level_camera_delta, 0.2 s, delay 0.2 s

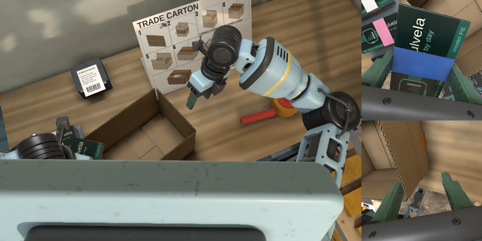R 47 722 329, -24 95 -21, 72 32 61, 60. L -264 699 129, -3 99 10, 98 5 -20, 80. Base. Camera 967, -1 94 34, 100 1 0

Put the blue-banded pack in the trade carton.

R500500500500500500500 L585498579507448498486 B500500500
